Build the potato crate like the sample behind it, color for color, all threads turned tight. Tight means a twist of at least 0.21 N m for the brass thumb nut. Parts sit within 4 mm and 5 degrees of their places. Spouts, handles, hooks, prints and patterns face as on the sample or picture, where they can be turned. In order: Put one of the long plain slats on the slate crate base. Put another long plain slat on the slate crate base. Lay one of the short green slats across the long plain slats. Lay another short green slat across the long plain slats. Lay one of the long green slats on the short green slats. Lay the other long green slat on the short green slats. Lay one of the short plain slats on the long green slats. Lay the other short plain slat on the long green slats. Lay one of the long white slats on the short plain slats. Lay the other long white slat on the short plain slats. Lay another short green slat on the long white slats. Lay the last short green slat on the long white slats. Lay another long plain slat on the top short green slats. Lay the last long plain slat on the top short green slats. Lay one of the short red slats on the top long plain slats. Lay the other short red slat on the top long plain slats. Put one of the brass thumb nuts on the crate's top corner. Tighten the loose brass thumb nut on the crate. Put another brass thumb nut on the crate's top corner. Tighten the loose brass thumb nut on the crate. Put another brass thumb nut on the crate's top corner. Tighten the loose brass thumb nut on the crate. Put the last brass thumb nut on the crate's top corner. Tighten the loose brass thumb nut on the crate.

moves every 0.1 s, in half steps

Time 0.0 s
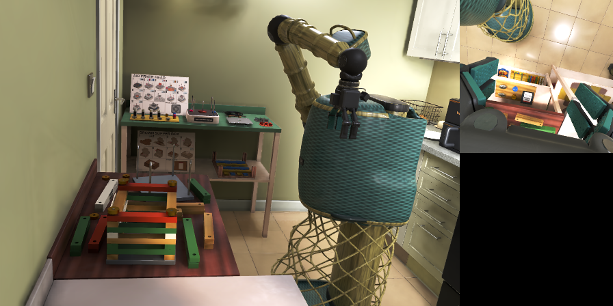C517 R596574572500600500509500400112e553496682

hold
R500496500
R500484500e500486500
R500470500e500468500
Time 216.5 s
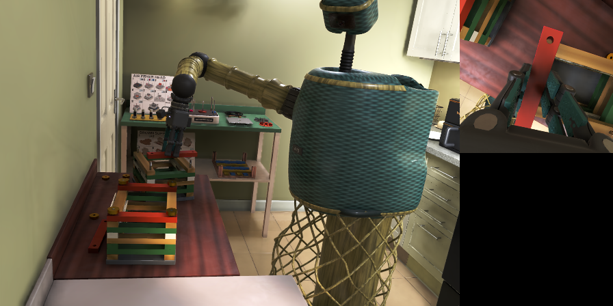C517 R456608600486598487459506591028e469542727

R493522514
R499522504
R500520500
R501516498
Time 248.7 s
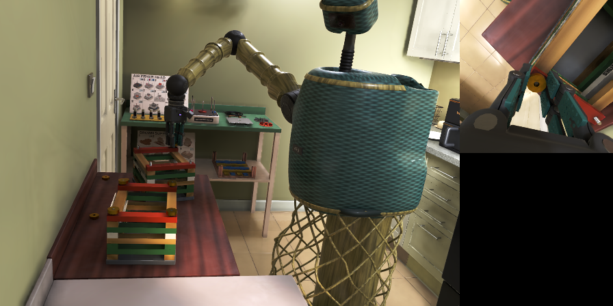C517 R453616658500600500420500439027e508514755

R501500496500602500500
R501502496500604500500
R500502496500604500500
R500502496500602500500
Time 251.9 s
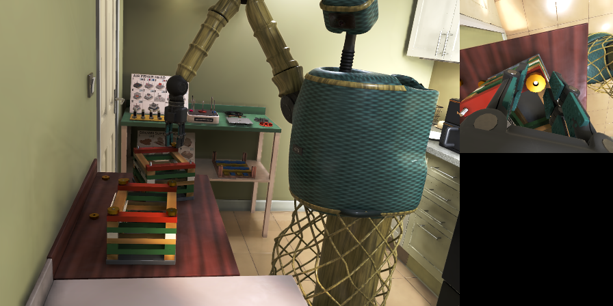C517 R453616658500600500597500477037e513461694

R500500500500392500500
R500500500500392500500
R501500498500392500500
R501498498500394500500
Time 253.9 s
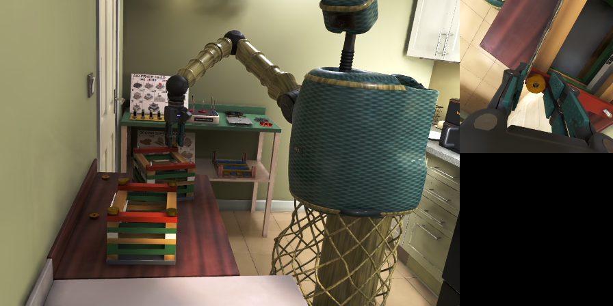C517 R453616658500600500422500438037e508515756

R501498498500396500500
R502500501500398500500
R500500500500398500500
R501500498500398500500e495538513
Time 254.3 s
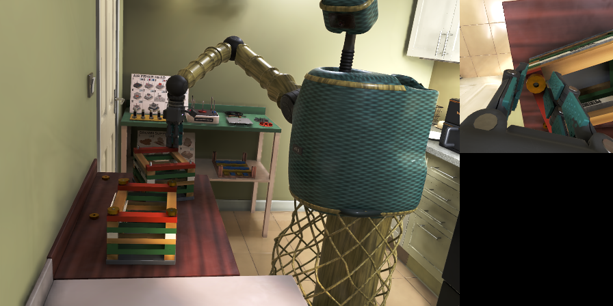C517 R453616658500600500488500401037e507522759

R501500496500396500500e490582526
R503500499499398502500e495580526
R499500504499430502500
R500498500502470501500
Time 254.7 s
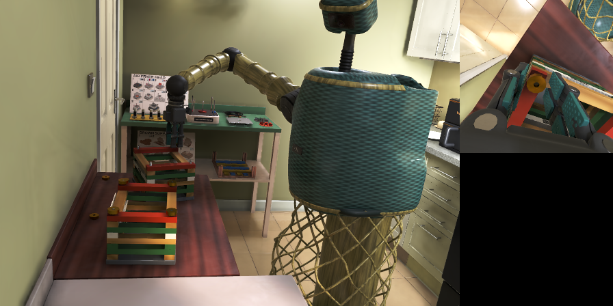C517 R453616658500600499555499416037e506535763

hold
R502498494500500500463
hold
hold
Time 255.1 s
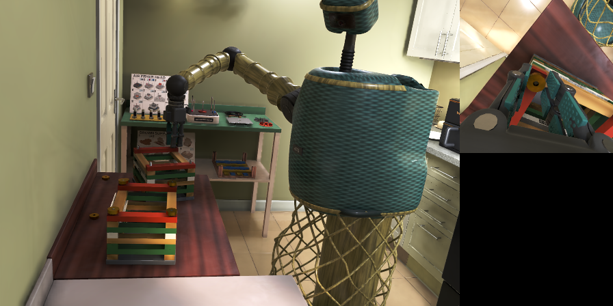C517 R453616658500600500557500418026e506534763

hold
R499500497500502500500
R501502498500532500500
R501502498500574500500
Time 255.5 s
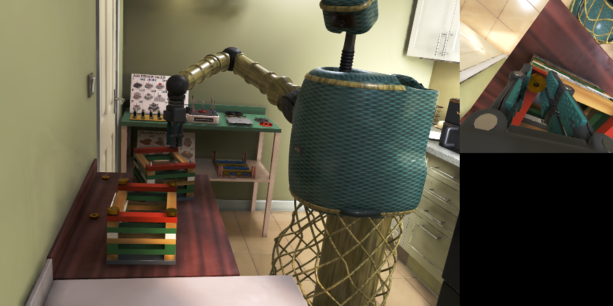C517 R453616658500600500549500413025e506534763

R501502498500598500500
R501502498500602500500e501494498
R499502497500604500500
R499502497500604500500
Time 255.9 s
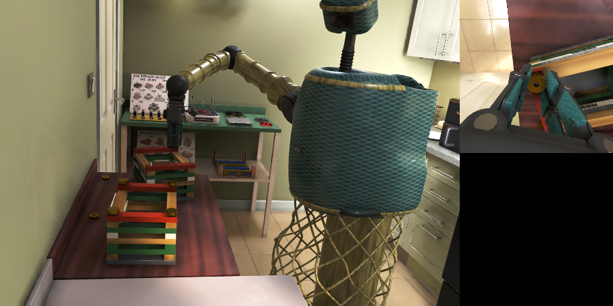C517 R453616658500600500476500403025e507532762

R499502497500604500500
R499502497500606500500
R499502497500606500500
R499502497500604500500e500488496
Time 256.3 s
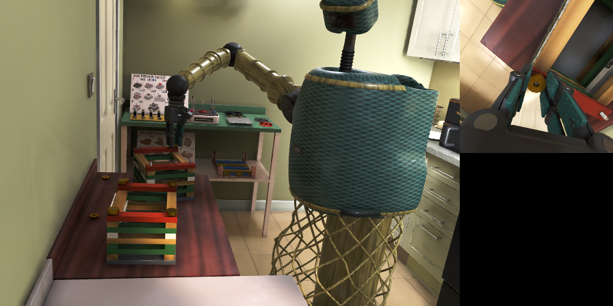C517 R453616658500600500414500449025e507528761

R499502497500604500500
R499502497500604500500
R499502497500604500500
R499502497500604500500
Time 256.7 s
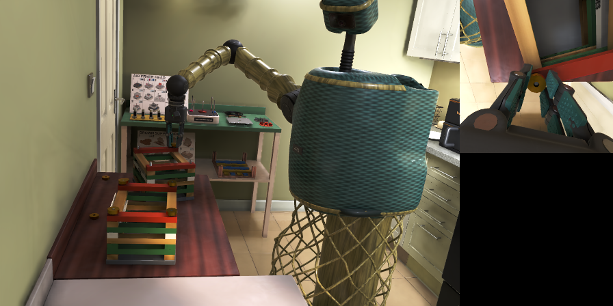C517 R453616658500600500403500524025e507525760

R499502497500606500500
R499502497500606500500
R499502497500604500500e501480492
R499502497499604502500
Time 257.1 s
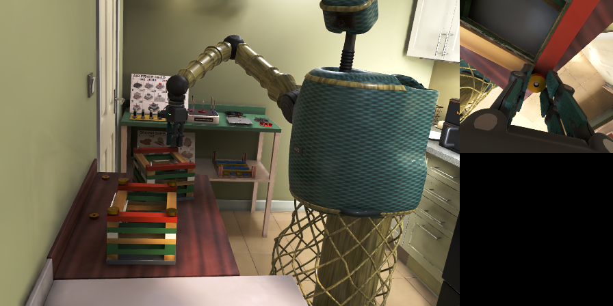C517 R453616658500600500448500585025e507520758

R499502497499604502500
R499502497500604500500
R499502497500606500500
R499502497500606500500
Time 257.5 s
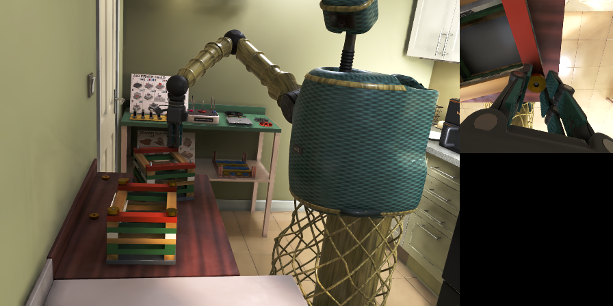C517 R453616658500600500524500597025e508513754

R499502497500604500500e501468481
R499502497500604500500
R499502497500604500500
R499502497500604500500
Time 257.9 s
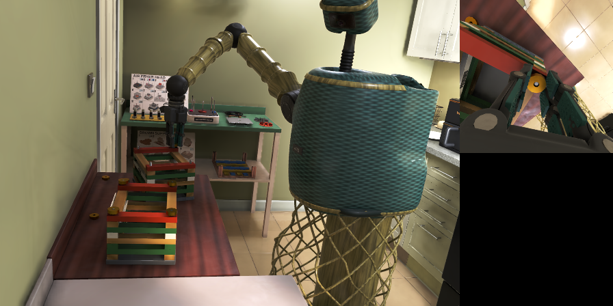C517 R453616658500600500586500552025e508505750

R499502497500608500500e505456470
R499502497500590500500
R499502497500554500500
R499502497500530500500
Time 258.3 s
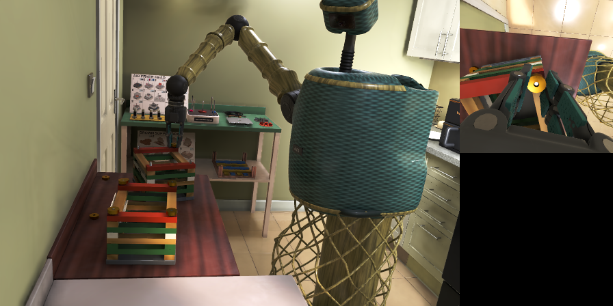C517 R453616658500600500600500492025e509497744

R499502497500522500500
R499502497500522500500
R499502497500520500500e500494496
R499502497500520500500
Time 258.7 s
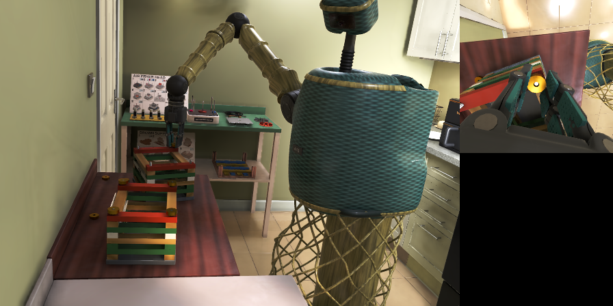C517 R453616658500600500597500476025e509495742

R499502497500522500500
R500502496500522500500e500478483
R501504496500520500500e503444448
R501502496500518500500e506416417
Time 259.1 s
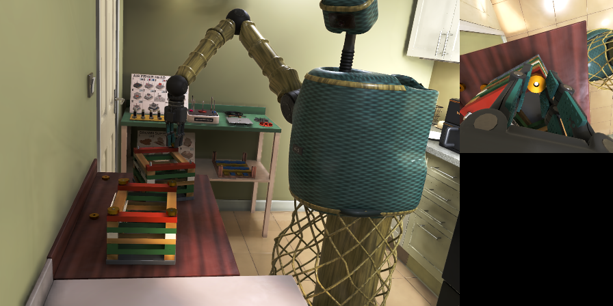C517 R453616658500600500592500461025e510488737

R500502496500512500500e504442437
hold
hold
hold
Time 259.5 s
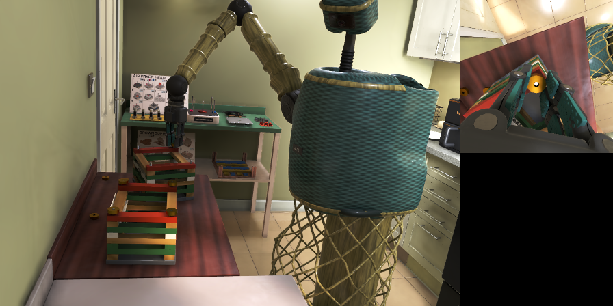C517 R453616658500600500590500456025e510481729

R501502496500500500512
hold
hold
R500500500
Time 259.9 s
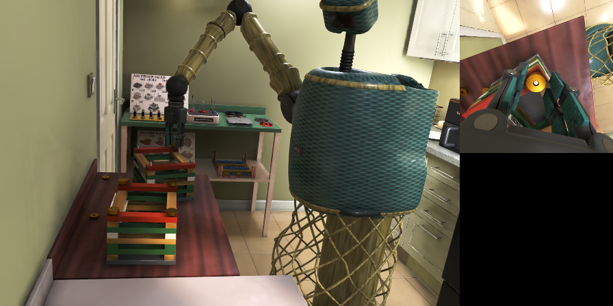C517 R453617658501600500590500456037e510481728

R500500500499490502500
R500500500499450502500
R500498500500410500500
R499500502500396500500
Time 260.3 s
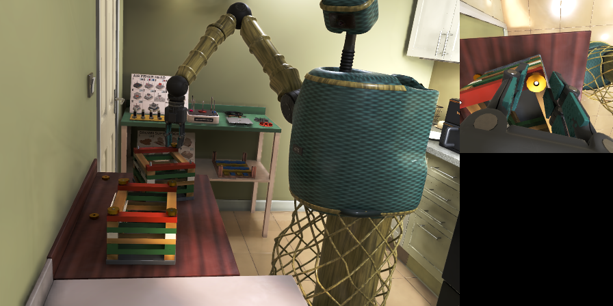C517 R453616658500600500600500491037e510486735

R500500500500392500500e493560553
R501500496502392501500
R501500498502392501500
R501498498500394500500e495554541
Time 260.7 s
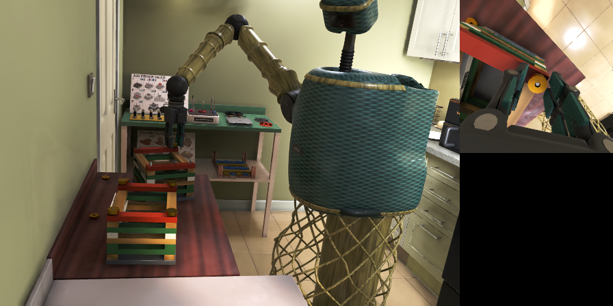C517 R453617658500600500581500559037e509498745

R500498500500398500500
R500500500500398500500
R501500498500396500500
R501500498500396500500
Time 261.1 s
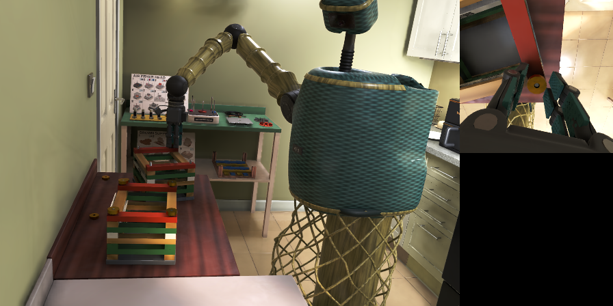C517 R453617658500600500505500600037e508508752

R503500499500398500500
R502500501500398500500e499540521
R501500498500398500500
R501500498500398500500
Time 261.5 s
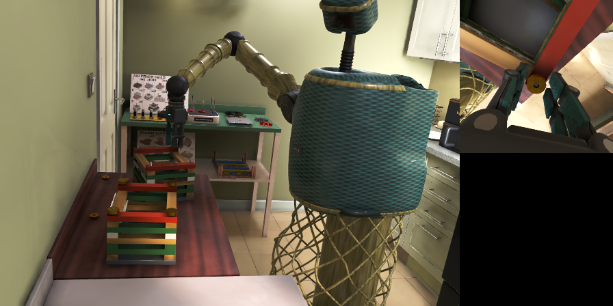C517 R453617658500600500433500575037e508516756

R501498498500396500500
R500500500500396500500
R500500500500398500500e497534514
R501500498500398500500e494570528
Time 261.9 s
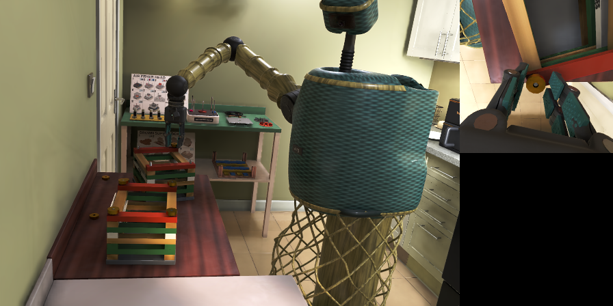C517 R453617658500600500400500505037e507523759

R501500498500398500500e491588529
R499502502500398500500
R500500500500398500500
R501496496499396502500
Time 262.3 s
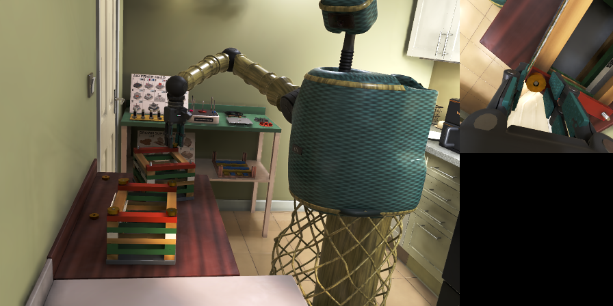C517 R452617658500600500425500433037e506535763

R504498495499396502500
R503500499502398501500
R500500500502398501500
R498500499500398500500
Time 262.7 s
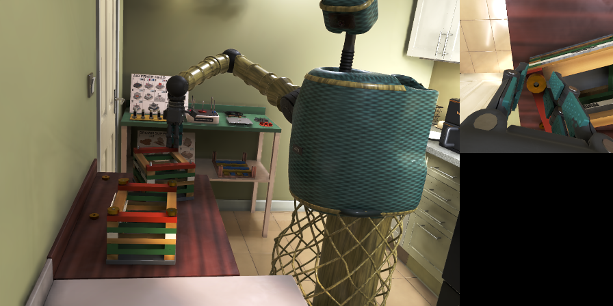C517 R453617658500600500494500400037e506537763

R501498498500398500500
R503498499500404500500
R503500499500440500500
R501500498500480500500
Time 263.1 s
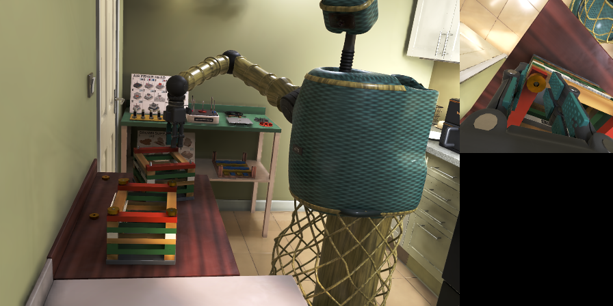C517 R453617658500600500556500417037e506538764

R501500498
R501500498502500501463
hold
hold
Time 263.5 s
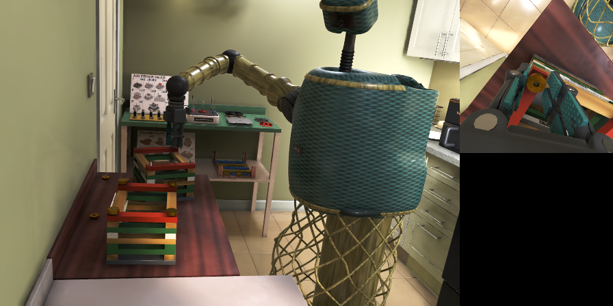C517 R453617658500600501557500418027e506537763

R501498498
R501498498500508500500
R501498498500544500500
R501498498500582500500e499506502
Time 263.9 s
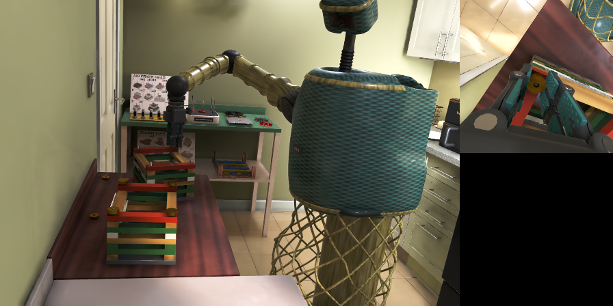C517 R453617658500600500545500411025e506537763

R499498497500600500500
R499498497500604500500
R499498497499604502500
R499498497499604502500
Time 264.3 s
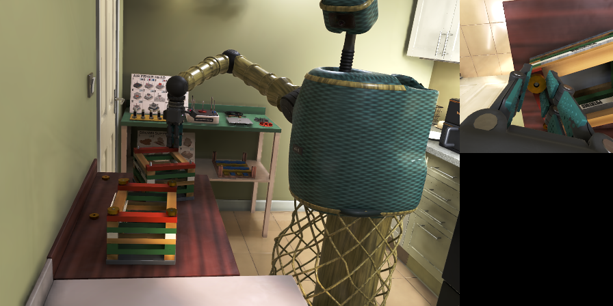C517 R453617658500600500469500405025e506537763

R499498497500602500500
R499498497500602500500
R499498497499604502500
R499498497499602502500
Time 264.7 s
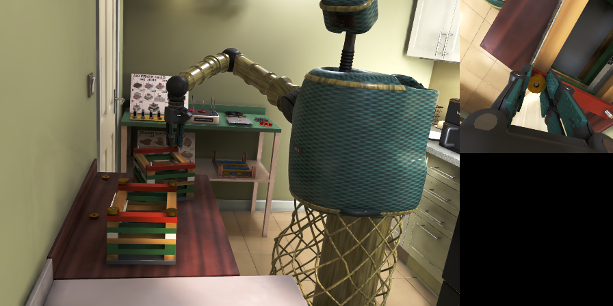C517 R453617658500600500411500454025e506535763

R499498497500604500500
R499498497500604500500
R499498497499602502500
R499498497499602502500
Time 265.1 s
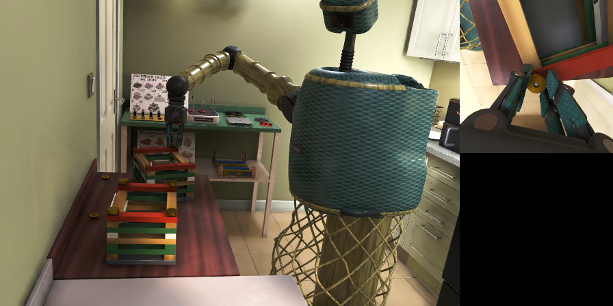C517 R453617658500600500405500530025e506533762

R499498497500604500500
R499498497500604500500
R499498497500602500500
R499498497499602502500
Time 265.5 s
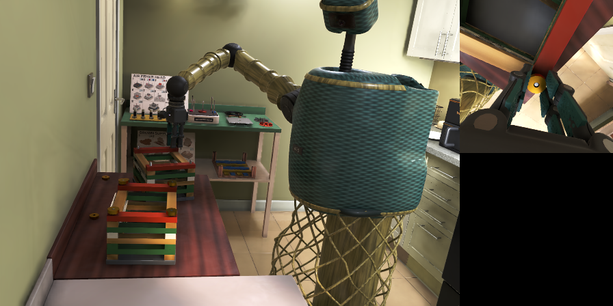C517 R453617658500600500454500589025e507529761

R499498497499604502500
R499498497500602500500e500486494
R499498497500602500500
R499498497500604500500
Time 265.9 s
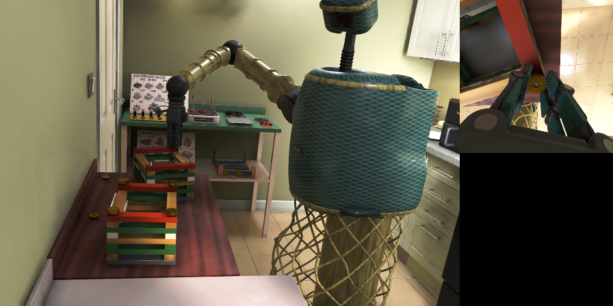C517 R453617658500600500520500598025e507526760

R499498497500604500500
R499498497500604500500e501480492
R499498497500602500500
R499498497500602500500
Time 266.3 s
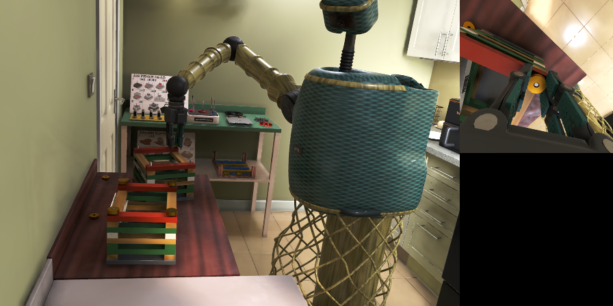C517 R453617658500600500589500546025e507521758

R499498497500602500500
R499498497500576500500
R499498497500540500500e500492496
R499498497500518500500
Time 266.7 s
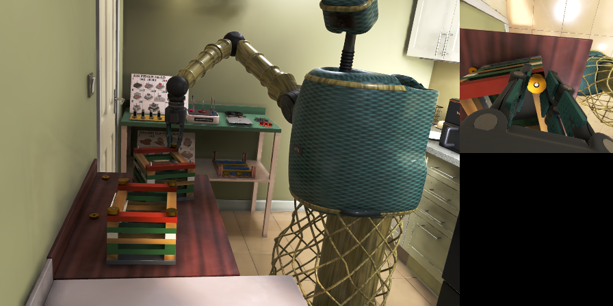C517 R453617658500600500600500492025e508516756

R499498497500512500500
R499498497500512500500
R499498497500512500500
R499498497500512500500
